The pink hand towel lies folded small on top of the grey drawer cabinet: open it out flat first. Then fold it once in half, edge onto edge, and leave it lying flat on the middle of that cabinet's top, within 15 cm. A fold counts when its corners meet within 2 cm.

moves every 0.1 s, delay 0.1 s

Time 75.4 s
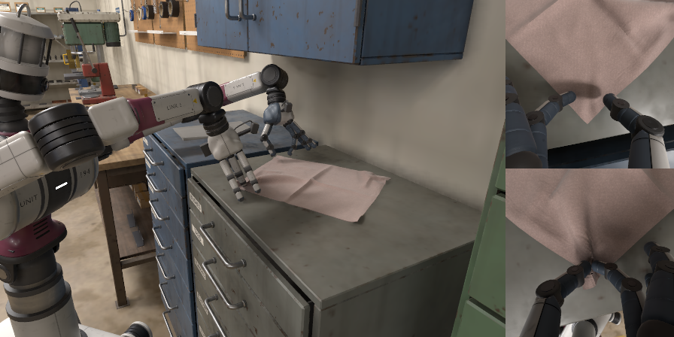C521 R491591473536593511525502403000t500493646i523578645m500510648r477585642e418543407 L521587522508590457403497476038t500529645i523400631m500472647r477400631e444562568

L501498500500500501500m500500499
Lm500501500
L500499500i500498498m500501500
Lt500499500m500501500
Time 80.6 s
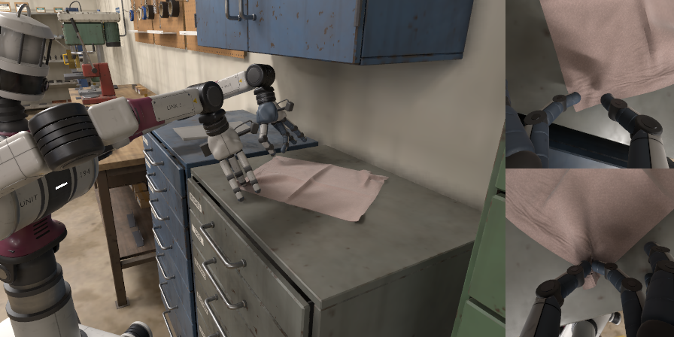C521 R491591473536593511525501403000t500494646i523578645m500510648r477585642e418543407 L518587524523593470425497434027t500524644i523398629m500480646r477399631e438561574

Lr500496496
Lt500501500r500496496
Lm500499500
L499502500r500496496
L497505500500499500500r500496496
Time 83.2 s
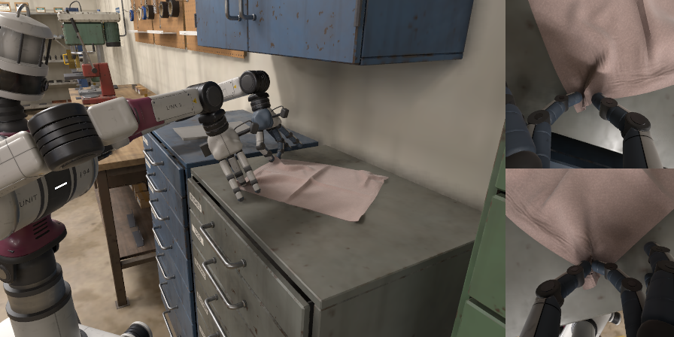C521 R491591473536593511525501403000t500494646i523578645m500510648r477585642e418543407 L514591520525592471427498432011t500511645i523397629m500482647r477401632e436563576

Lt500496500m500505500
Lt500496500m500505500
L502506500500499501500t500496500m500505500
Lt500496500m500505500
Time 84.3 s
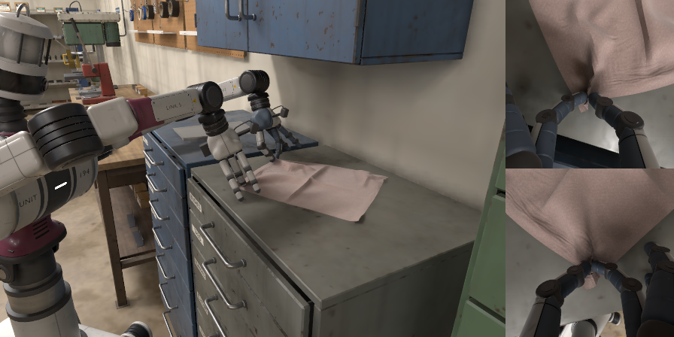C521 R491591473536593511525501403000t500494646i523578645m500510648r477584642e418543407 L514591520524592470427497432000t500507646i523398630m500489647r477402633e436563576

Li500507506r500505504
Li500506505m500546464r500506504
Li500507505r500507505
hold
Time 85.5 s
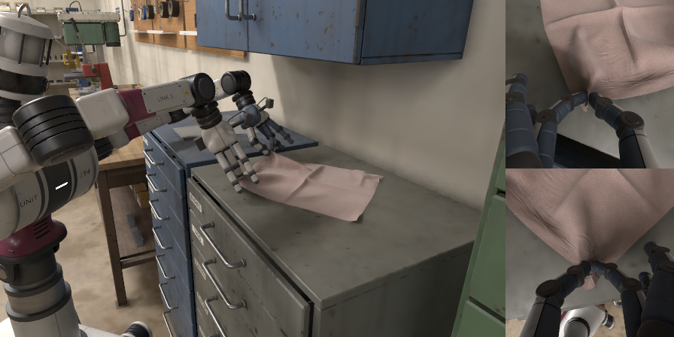C521 R488584470540591514534499406000t500493646i523577645m500510648r477577645e416538401 L509585518544580459430503429000t500506645i523415642m500489647r477416643e425568586

R489477487500492498500i500500501r500499500e493492477 L478477490494495492500i500503501
R485474480500491498500t500519490i500502499r500501499e491490472 L471472484497494494500t500472482i500504502m500541472r500496498
R480470474501491497500i500502499e486487463 L463469479499491495500t500477487i500506503m500534480r500498499
R476467468501490497500r500502499e482488457 L457466474500489495500t500483491i500506503m500526486
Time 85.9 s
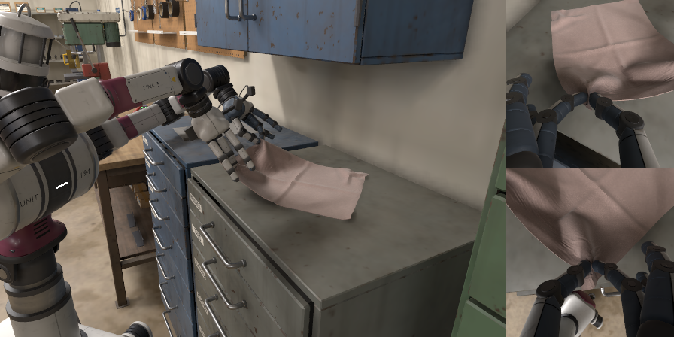C521 R483572463542589519546497411000t500493646i523576646m500510648r477575646e411532387 L498572512559569458437506422000t500506645i523419644m500489647r477415642e419569591

R474464465501489497500t500520489m500470484r500502499e479490455 L453463470500488496500t500480489i500503501m500530483r500499499
R475464465501489497500t500524487i500501499m500466480e479493459 L454463468501487497500t500477487m500535479r500498499
R479464465501489496500t500526484m500462475e479495463 L458463468501487498500t500474484m500539475
R483466467500489497500t500529481m500458471e482498470 L464464469500488499500t500471482m500542471
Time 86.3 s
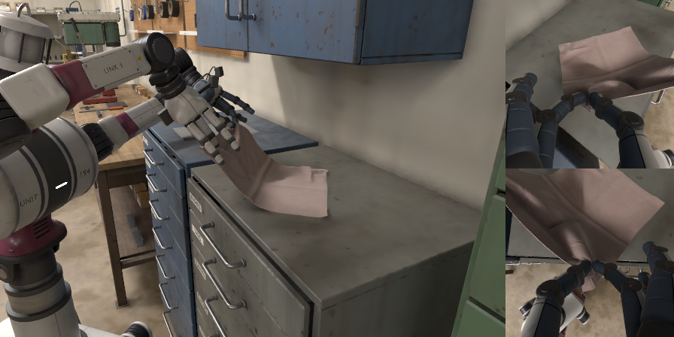C521 R473559451543586526557496418000t500493646i523577646m500510648r477577645e404529373 L481559502569565468451509413000t500506645i523424646m500489647r477415642e423561587

R488467470499490497500t500532479m500455467e486500477 L470464469499489501500t500469479m500545466
R493467472499490498500t500534476m500452462 L474464469498490504500t500468478m500547464
R497467471500489498500t500530481i500499501m500458470r500499501 L477465468498490506500e512454456
R500467470500488498500t500524486i500496502m500464478r500496502 L479464468498490507500t500470480m500544467e507455453
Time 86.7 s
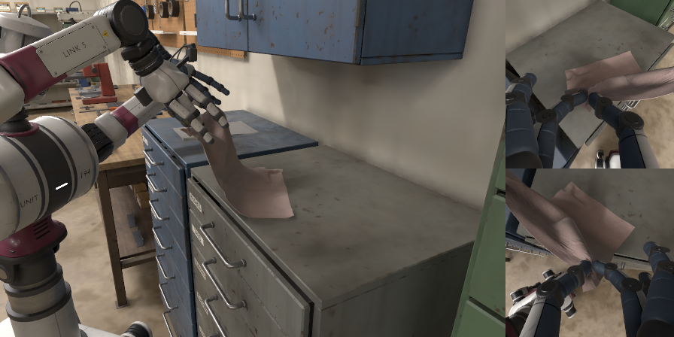C521 R468544438543584532569492428000t500494646i523577645m500510648r477577645e398528362 L468543489573565479466508406000t500506645i523423646m500489647r477413641e430541572

R501468470499488499500t500519490m500472485 L480464468499489508500t500475485i500502501m500538476r500500499e502457452
R502468473499489499500i500499501m500473486r500498501 L481466470499490508500t500480489i500504502m500530483r500501500
R503470476500490499500t500520489i500501500m500470484r500501499 L483469472499490508500t500483492i500502501m500526487
R503474479500491499500t500519490i500502499m500473485r500502499 L486472475500491507500r500497498e485468464
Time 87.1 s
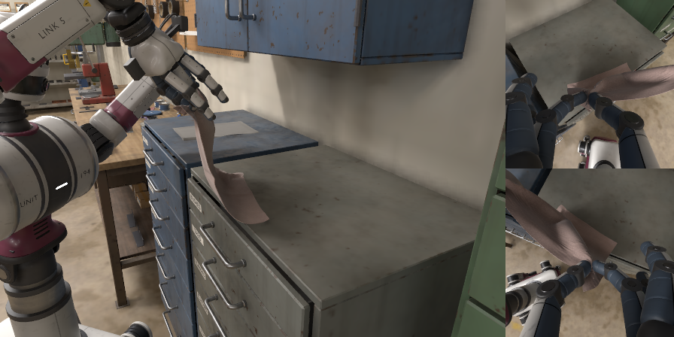C521 R468529425538583540581491442000t500493646i523575646m500510648r477574647e396527361 L458527475567574490482502402000t500506645i523425647m500489647r477417644e430520548

R502479482500492499500i500502499r500503499 L488477479500493505500i500498499r500494496e482472471
R501485488500495499500m500473486 L491484486500495503500t500483491
R501492494500497500500 L495491493499497502500i500498499
R502497498 L500497497i500498499
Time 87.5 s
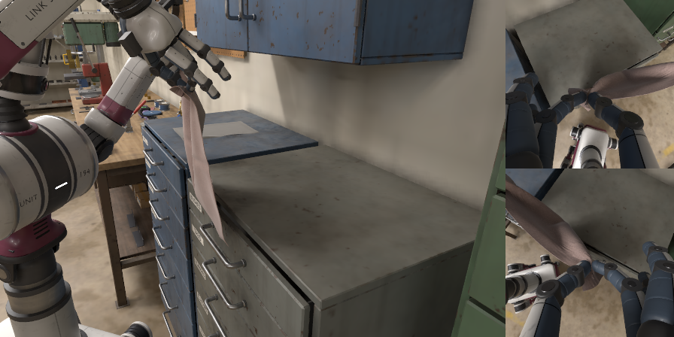C521 R468521418535583544586490450000t500493646i523576646m500510648r477577645e396525363 L454518467562578496491502400000t500506645i523424646m500488648r477417644e425512539

R502500499
hold
hold
hold
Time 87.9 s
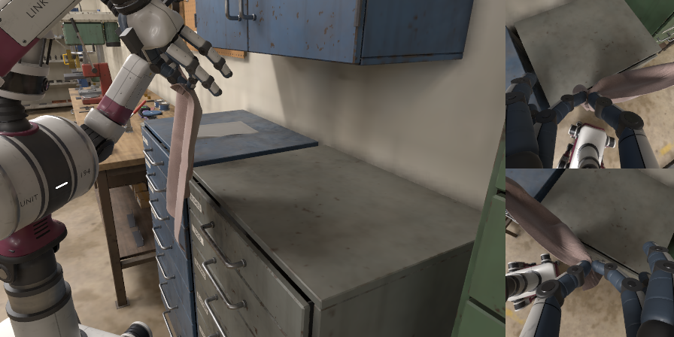C521 R469520417534583544587490451000t500493646i523577646m500510648r477578645e396525364 L453517467562579496492501400000t500506645i523423645m500489648r477417644e425511538

hold
R500500500 L500500500
hold
hold
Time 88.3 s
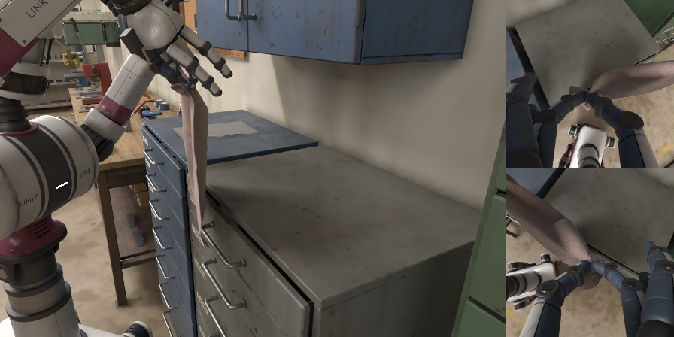C521 R469520417534583544587490451000t500493646i523577646m500510648r477578645e396525364 L454518467562579496492501400000t500506645i523423645m500489648r477417644e425511538

hold
hold
hold
hold
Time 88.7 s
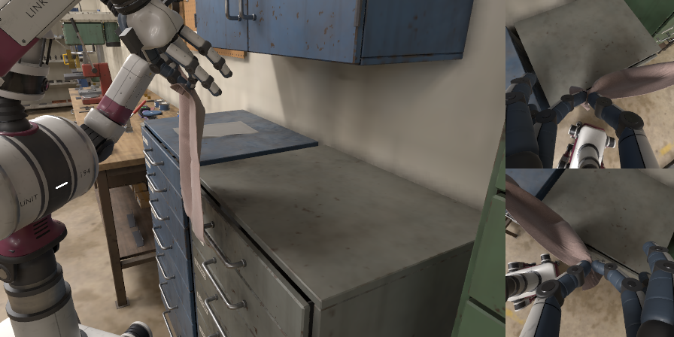C521 R469520418534583544587490451000t500493646i523577646m500510648r477578645e396525364 L453517467562579496492501400000t500506645i523423645m500489648r477417644e425511538

hold
hold
hold
hold
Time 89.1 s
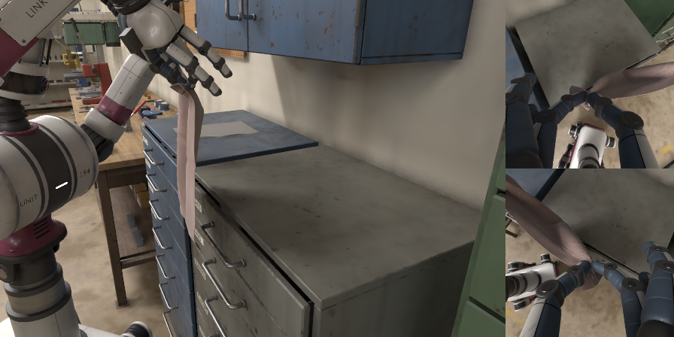C521 R469520418534583544587490451000t500493646i523577646m500510648r477578645e396525364 L453517467562579496492501400000t500506645i523423645m500489648r477417644e425511538

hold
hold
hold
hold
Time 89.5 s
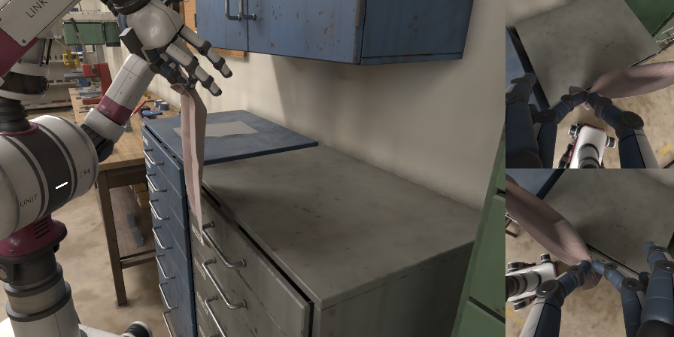C521 R469520418534583544587490451000t500493646i523577646m500510648r477578645e396525364 L453517467562579496492501400000t500506645i523423645m500489648r477417644e425511538

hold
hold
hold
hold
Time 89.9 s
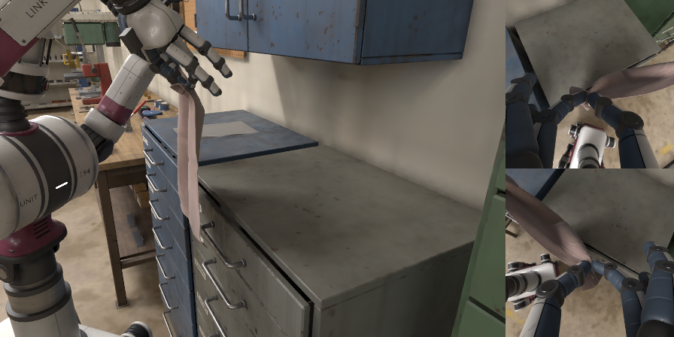C521 R469520418534583544587490451000t500493646i523577646m500510648r477578645e396525364 L453517467562579496492501400000t500506645i523423645m500489648r477417644e425511538

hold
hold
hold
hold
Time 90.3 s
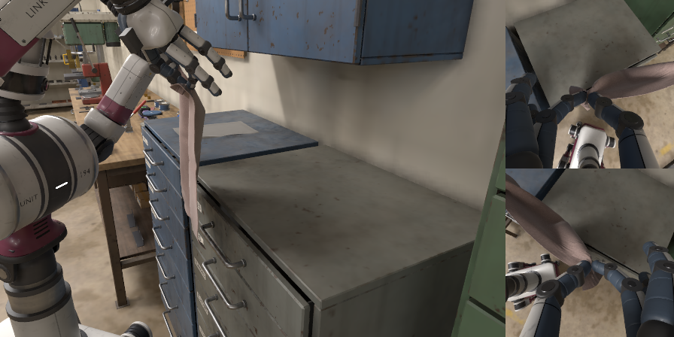C521 R469520418534583544587490451000t500493646i523577646m500510648r477578645e396525364 L453517467562579496492501400000t500506645i523423645m500489648r477417644e425511538

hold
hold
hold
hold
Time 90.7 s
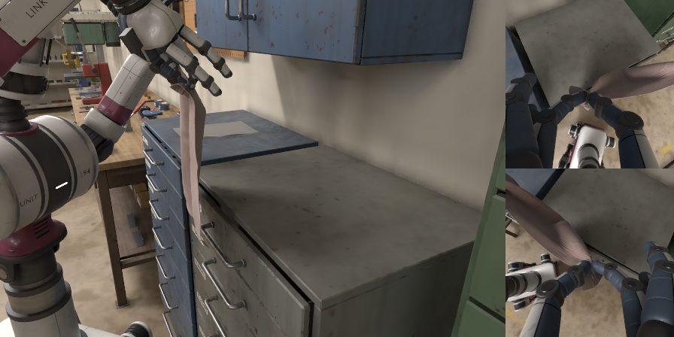C521 R469520418534583544587490451000t500493646i523577646m500510648r477578645e396525364 L453517467562579496492501400000t500506645i523423645m500489648r477417644e425511538

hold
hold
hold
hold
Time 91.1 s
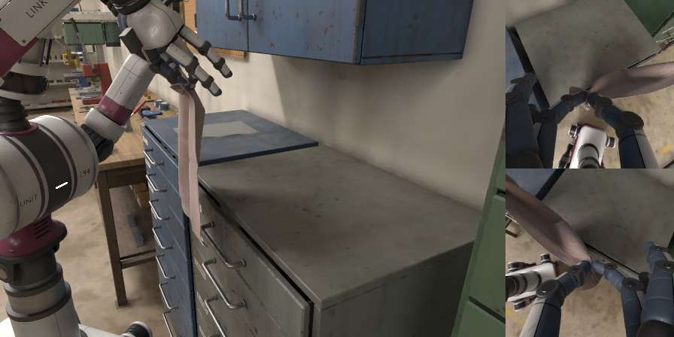C521 R469520418534583544587490451000t500493646i523577646m500510648r477578645e396525364 L453517467562579496492501400000t500506645i523423645m500489648r477417644e425511538

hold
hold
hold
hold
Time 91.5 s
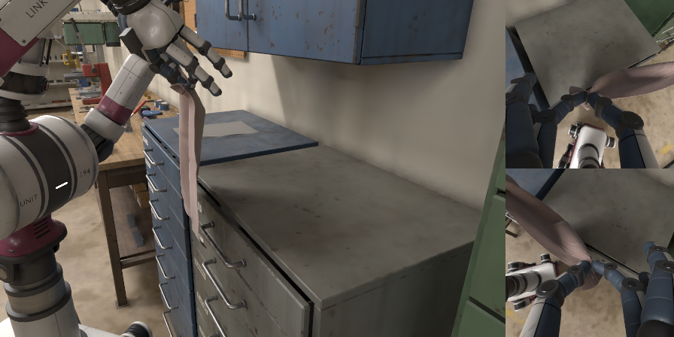C521 R469520418534583544587490451000t500493646i523577646m500510648r477578645e396525364 L453517467562579496492501400000t500506645i523423645m500489648r477417644e425511538

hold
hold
R504506501500500499500 L503506501
R508512502500499498500 L507512502500499500500
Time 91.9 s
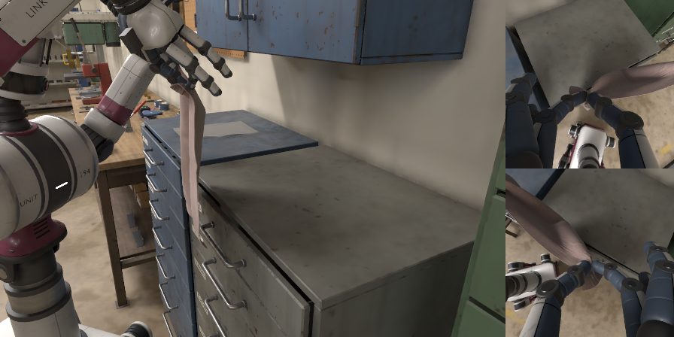C521 R469520418535583544587490451000t500493646i523577646m500510648r477578645e396525364 L454518467562579496492501400000t500506645i523423645m500489648r477417644e425511538

R511516503500499498500e506511494 L510517503
R512517504500500497500e507511494 L512518504500499500500
R515517505501500496500 L513518505500499500500
R518516506502500496500 L516517505501499499500
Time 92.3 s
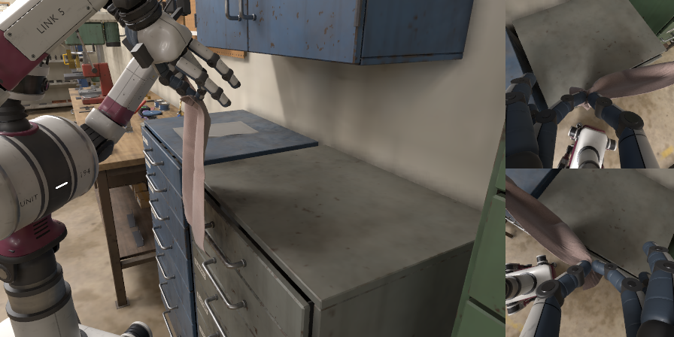C521 R473526419537582544587487451000t500493646i523577646m500510648r477578645e398529362 L457524468562579496493501400000t500506645i523423645m500488648r477417644e428514541

R523515508503501494500 L523516507502499497500
R528514509505501491500 L529516509502499495500
R533514510506501489500t500520489m500470484 L534515512502499493500
R536514511507502488500t500523487m500466480e513520497 L538515513502499491500
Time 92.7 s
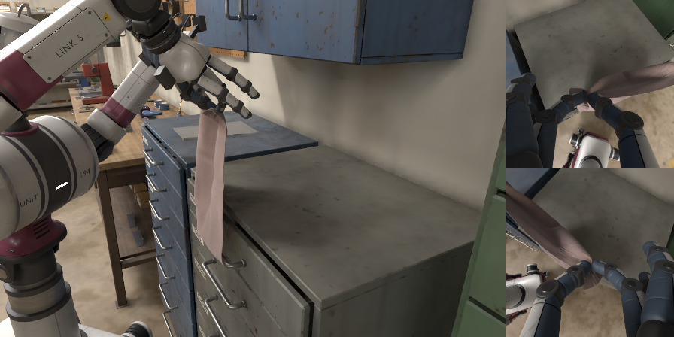C521 R483532422544576547585482450000t500493646i523577646m500510648r477578645e401533360 L466531471565576499495503400000t500506645i523423645m500488648r477417644e431518544

R539514513506502487500t500526484m500462476 L541516513503499490500t500482490m500529484
R540515514505502486500t500529482m500459472 L542517513503499490500t500479488m500533481r500494496
R539516513503503486500t500532479m500455467 L541517513503499490500t500476485m500537476
R538518513502504487500t500534476m500452462 L540519513503499491500t500473483m500541472
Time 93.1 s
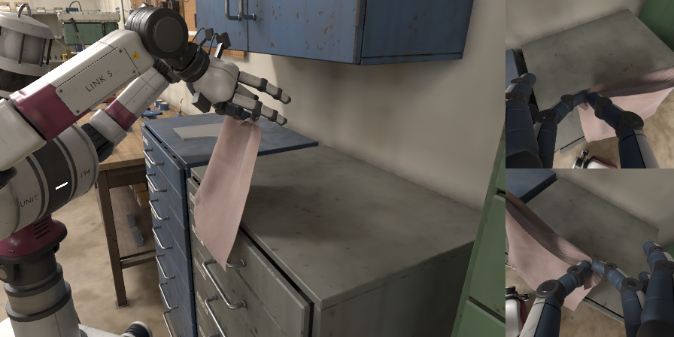C521 R501539428560561552578470446000t500494646i523577646m500510648r477578645e407542361 L486538477575566503497508400000t500506645i523423645m500488648r477417644e436526551

R538521513500505487500e513516509 L540523513503499491500t500471480m500544468
R539525513499505487500 L540527513503499491500t500468478m500547464
R538527513498505486500 L540529513503498492500e511521508
R537526513498506486500 L539527513504498493500e511521506
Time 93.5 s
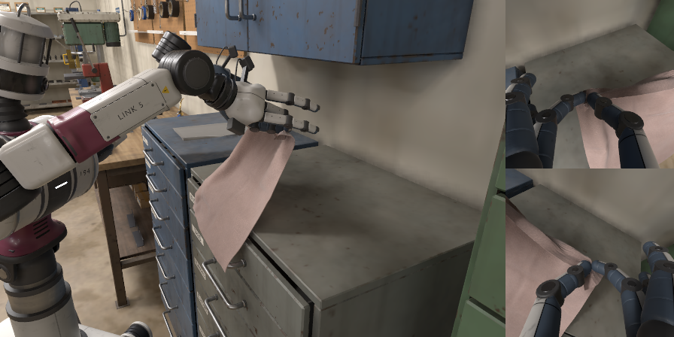C521 R515547433571551549570458442000t500494646i523577645m500510647r477578645e412547365 L501547482582557507500513401000t500505645i523423645m500488648r477416643e438532554

R536522512498506487500 L537523511503499494500
R534517511498505488500 L535517511503499495500
R533512511497504490500 L533512512502499496500
R533510511497505491500 L533509511502499497500
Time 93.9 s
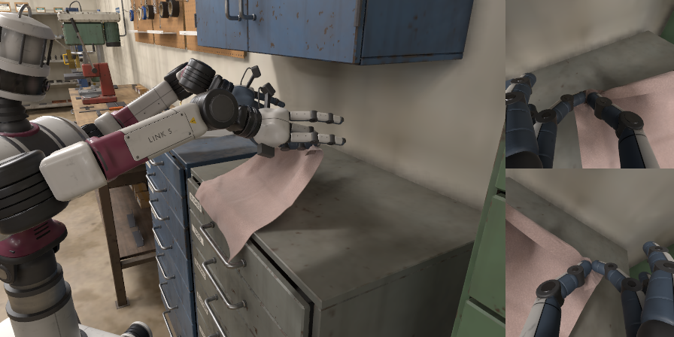C521 R532557439584537541555443438000t500494646i523577645m500510647r477578645e419554375 L519557488587548512503518402000t500505645i523423645m500488648r477416643e443540556

R533508511498505491500 L532507511502499498500
R530506510498504492500 L529506509502499499500
R523504507498503494500 L521504506501499499500
R515502504 L513502504
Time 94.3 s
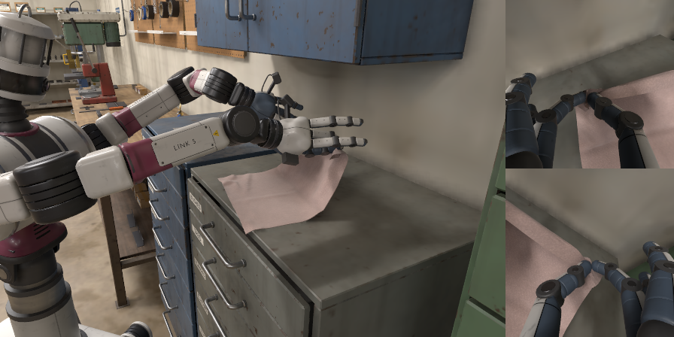C521 R544559443589529536546436438000t500494646i523577645m500510647r477578645e422557386 L531560492587547514505520402000t500505645i523423645m500488648r477416643e445542555

R504501500500501499500t500532479m500455466 L502501501t500471480m500545467
R493500497502499502500t500527484i500498501m500461475r500498501 L491500497499501501500t500476485i500503501m500539475r500497498
R484499493503497505500t500521488i500496502m500468482r500496501e496499476 L480499494497501503500t500481490i500505502m500531483r500498499
R478498492504496507500t500518491i500497501m500473486r500498501 L474499492496502504500t500484491i500503501m500527486r500497498
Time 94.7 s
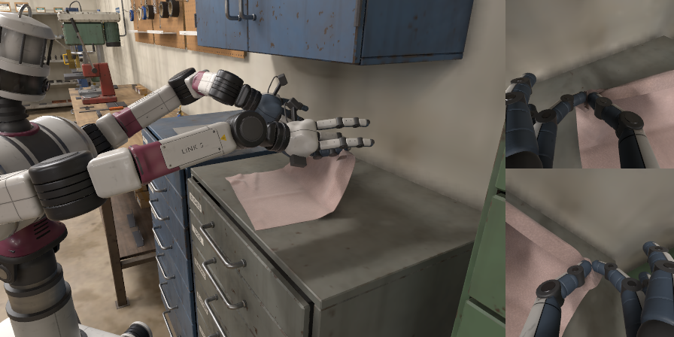C521 R546560443589528536546437437000t500494646i523576646m500510648r477577646e423558387 L531560492587547513505519402000t500505645i523424646m500488648r477416643e444542555

R475499491504495509500t500520489i500500499m500470484 L472499491496502505500i500499500r500496497
R475500491503494511500t500523487i500502499m500466480r500502499 L472500491496502507500t500482490m500529484r500496497
R475503490502494514500t500526484i500503499m500462476r500502499 L473503491495502509500i500497499e498500503
R475507491501494518500t500529482i500503499m500459472 L474508492495502512500t500479488m500533481
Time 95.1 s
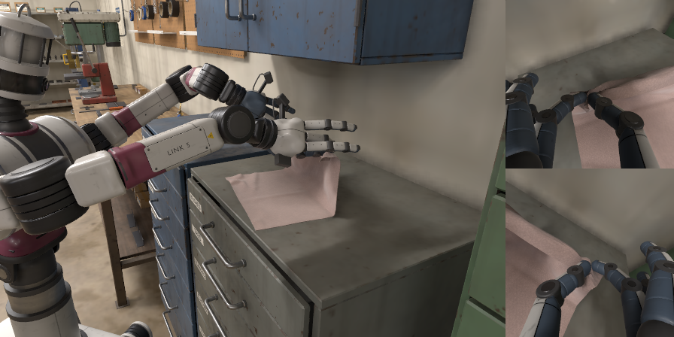C521 R537560440583536543556445438000t500493646i523575646m500510648r477575646e420557378 L521560489584553509501514401000t500506645i523424646m500488648r477417644e443541557

R476512492500493521500t500532479m500455467 L475513493495502514500t500476486m500537477
R477515492499493522500t500534476m500452462 L477515493495502515500t500473483m500541472
R482513494499494518500 L482513494496502513500t500471481m500544468
R488509497500496512500 L488510496497501509500t500468478m500547464
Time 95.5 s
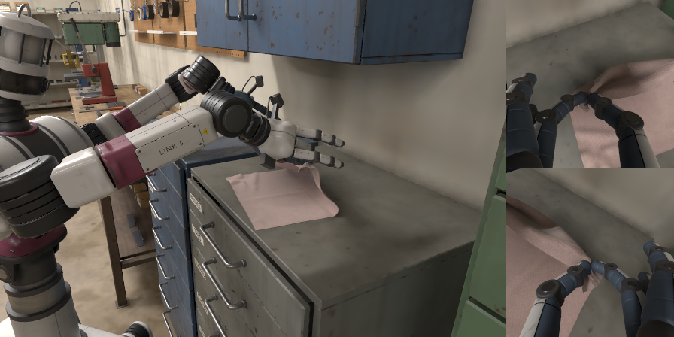C521 R525566436563559550576466444000t500494646i523577645m500510647r477577646e419555376 L509566485571570501496506400000t500506645i523423646m500489648r477417644e442542558

R494506499500498507500t500532478m500455466 L494505498498500505500t500470480m500545467
Rt500527484i500497501m500461475r500498501 Lt500475485i500502501m500538475r500496497
R499500499t500521488i500495502m500468482r500496501 Lt500481490i500504501m500531483r500497498
Rt500518490i500497501m500473486r500498501 Lt500484491i500502501m500526486r500496498
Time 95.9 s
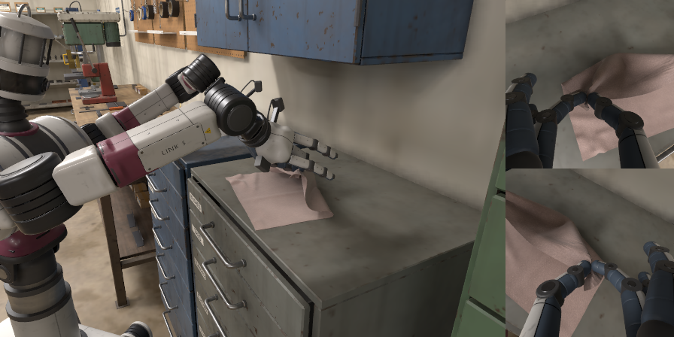C521 R522568435556564552580473446000t500494646i523576645m500510647r477576646e419555377 L506568484567574499495503400000t500506645i523424646m500489648r477417644e442542558

Ri500500501 Lr500495497
Ri500502499r500502499 Li500498499
Ri500502499r500502499 Li500498499r500495497
R497503499498499503500i500502499r500502499 L497504499500500502500i500498499
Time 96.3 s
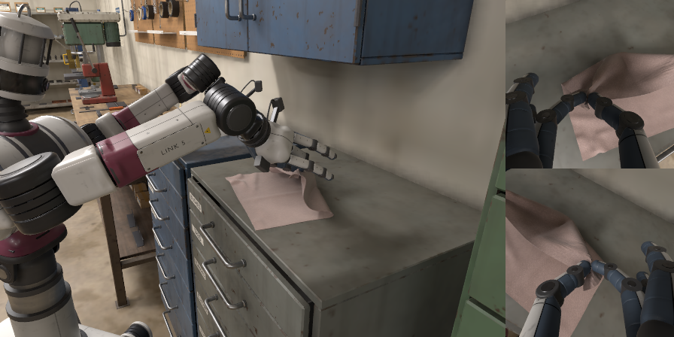C521 R522568435557564552580473446000t500493646i523575646m500510648r477575646e419555376 L506568484567574499495503400000t500506645i523425646m500489648r477415643e442542558

R490509496497499507500r500502499 L490510496499500505500i500498499
R484514493495499512500e499501501 L483515494499500508500
R480518490494498515500 L479518492499499510500
R478520490494498517500t500521489m500471484 L478520491498499512500
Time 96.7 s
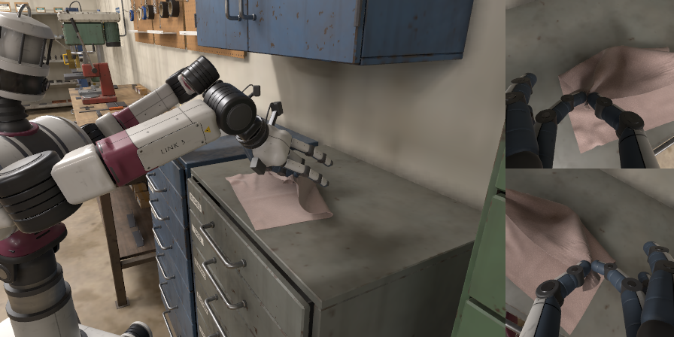C521 R517572433547573549583480448000t500493646i523578645m500510648r477577645e420555377 L501572482561579498495502400000t500506645i523423645m500489648r477412641e443542557

R477521491494498517500t500524487m500466480 L477521491498499512500
R478519491494498516500t500526484m500462476 L478520492498499512500
R480517492494498515500t500529482m500459472 L480518492498499511500
R485513494495498512500t500532479m500456467 L485514494499500508500
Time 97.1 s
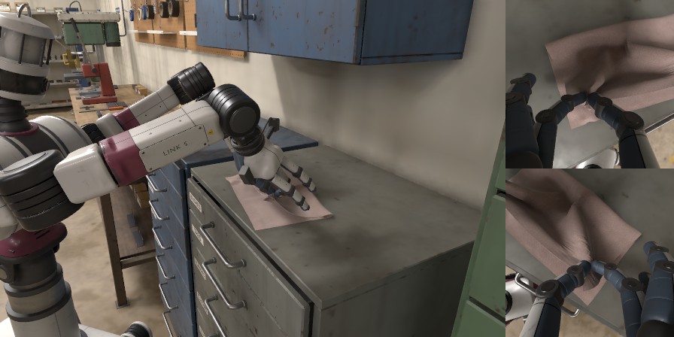C521 R508581429527586543588496452000t500493646i523578645m500509647r477577645e420555379 L492581478547588497497498400000t500506645i523423645m500489648r477412640e444543556

R491509496497499507500t500534476m500453462 L491509497499500505500
R495504498498499504500t500530481i500499500m500458470r500499501 L495505498
Rt500524486i500496502m500465479r500496502 L498502499500500501500
Rt500519490m500473486
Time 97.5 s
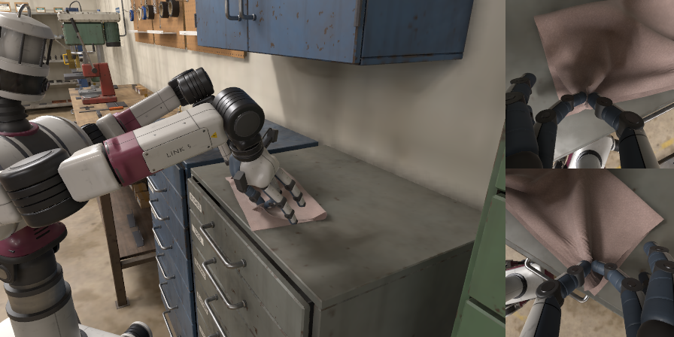C521 R504584427519590540588503453000t500493646i523577645m500509647r477577645e420555381 L488585477541591496497497400000t500506645i523423645m500489648r477412640e445544556

R500500500i500499501r500498500
Ri500501499r500501499
Ri500502499r500503499
Ri500502499
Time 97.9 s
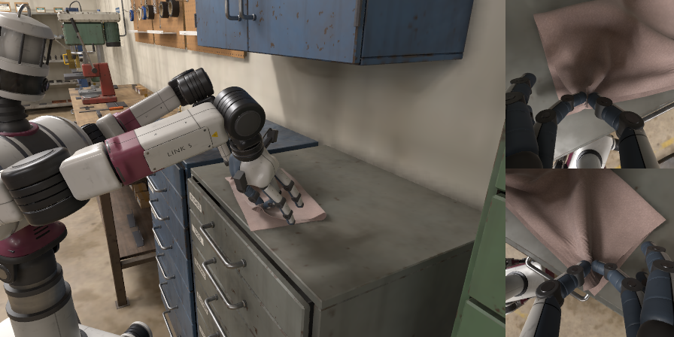C521 R504584427518590540588503454000t500493646i523576646m500510648r477576646e421555381 L488585477541591496497497400000t500506645i523423645m500489648r477412640e445544555

L500499500
hold
hold
hold
R500501500 L500501499509498500500
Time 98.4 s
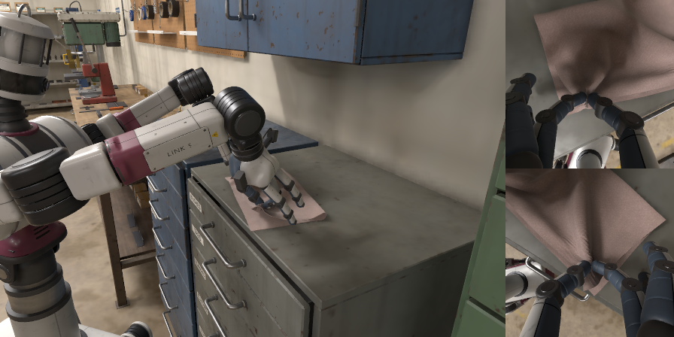C521 R504584427518590540588503453000t500493646i523577646m500510648r477577646e421555381 L488585477541591496497497400000t500506645i523423645m500489648r477412640e445544555

R500502500 L499501497519496500500
R500503498 L499502494527494499500t500482490m500529484
R499503499 L499503494529494498500t500483491m500526486e501467441
R499504500 L499503495528494498500e492463441
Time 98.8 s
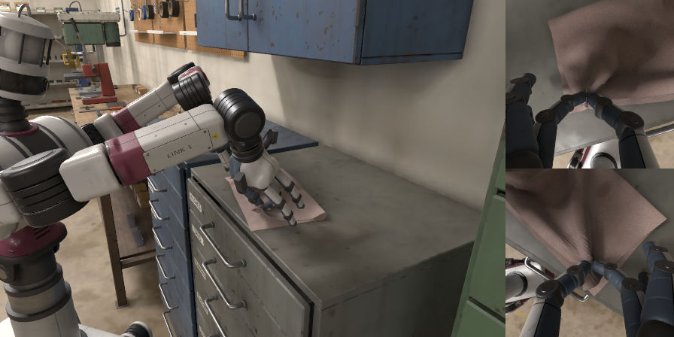C521 R504585427518590540588503454000t500493646i523577646m500510648r477577646e421555381 L488585476541588525503526403000t500506645i523423645m500489648r477412640e448538543

R499503500 L498502496524495498500t500482491m500529485e488468446
R499504499 L499504496515497499500t500483491m500528485e492483462
R500504500 L500505497507498499500t500484492m500527486e494490479
R499505501 L500506498503499500500e496494488
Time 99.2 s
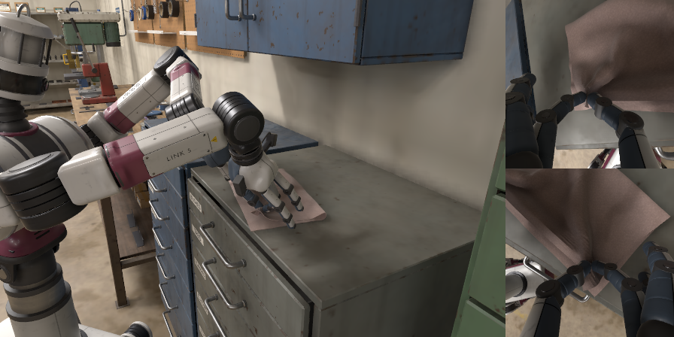C521 R503587427518590540588503453000t500493646i523577646m500510648r477577646e420556380 L487587475540576551510552415000t500505645i523423645m500488648r477412640e444526522

R498504500 L499506496e497496491
R498505499 L499507496
R500505499 L500506497498501500500
R499504500 L500504500493502500500
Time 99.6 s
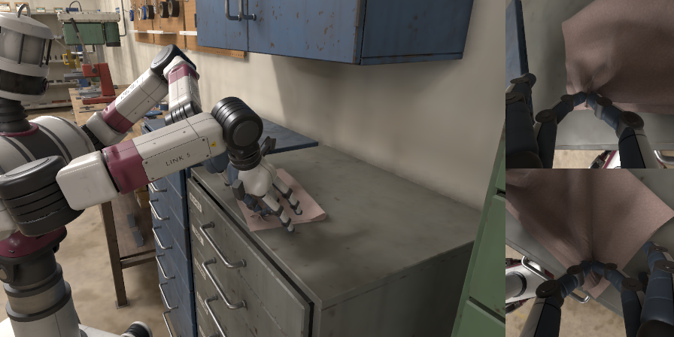C521 R503589427518590540588503453000t500493646i523577646m500510648r477577646e420557377 L487590474540576552510553416000t500505645i523423645m500488648r477412640e444524517

R498502500 L499502502487502501500
R499503500t500521489i500501499m500471484 L500501503479504501500
R500503500t500524487m500466480 L501501504473506502500
R500503500t500526484m500462476 L500500505471506502500
